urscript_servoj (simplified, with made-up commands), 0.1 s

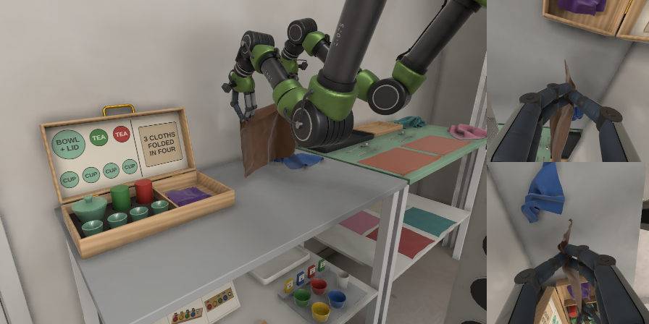R joints -15 23 106 -13 -91 -164, 608 -110 1144, 0 0 -100, -99 11 0, 0, tips 0 -7 145, 12 4 147, -12 4 147. L joints -14 15 109 -9 -80 -157, 600 92 1104, 10 -14 -99, 99 14 8, 0, tips 0 9 146, 12 -3 145, -12 -4 148. Torso joints 768. Base. Camera -192 709 1290, 75 -58 -32, -61 -79 -1
right: servoj([-0.2544, 0.4028, 1.8586, -0.2322, -1.5946, -2.8620])
right: rq_move(255)
right: set_thumb([0.000, -0.007, 0.145])
right: set_index([0.012, 0.004, 0.147])
right: set_middle([-0.012, 0.004, 0.147])
left: servoj([-0.2485, 0.2661, 1.9058, -0.1632, -1.3974, -2.7400])
left: rq_move(255)
left: set_thumb([0.000, 0.009, 0.146])
left: set_index([0.012, -0.003, 0.145])
left: set_middle([-0.012, -0.004, 0.148])
set_torso([0.768])
set_base([0.000, 0.000, 0.0000])

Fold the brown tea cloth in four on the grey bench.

right: servoj([-0.2383, 0.3936, 1.8571, -0.1894, -1.5741, -2.9118])
right: set_thumb([0.000, 0.017, 0.132])
right: set_index([0.012, -0.014, 0.137])
right: set_middle([-0.012, -0.014, 0.137])
left: servoj([-0.2569, 0.3612, 1.8680, -0.1760, -1.5187, -2.8815])
left: set_thumb([0.000, -0.016, 0.131])
left: set_index([0.012, 0.013, 0.137])
left: set_middle([-0.012, 0.016, 0.137])
set_base([0.000, 0.000, -0.0004])
